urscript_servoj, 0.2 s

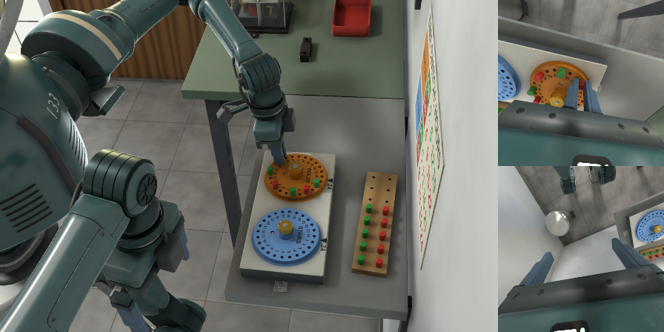R joints 102 34 -79 119 -73 100 -92, 344 -92 247, 0 0 -100, 0 100 0, 110. L joints 69 86 -84 127 -106 75 -125, 345 357 58, 12 2 -99, -19 98 0, 11. Torso joints 413. Base. Camera 653 -404 885, -31 62 -72, 93 36 -9
servoj([1.7747, 0.5898, -1.3814, 2.0751, -1.2719, 1.7486, -1.6133]) # right
rq_move(0) # right
servoj([1.2027, 1.4949, -1.4648, 2.2237, -1.8536, 1.3130, -2.1852]) # left
rq_move(230) # left
set_torso([0.413])
set_base([0.000, 0.000, 0.0000])

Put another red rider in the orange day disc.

rq_move(195) # left
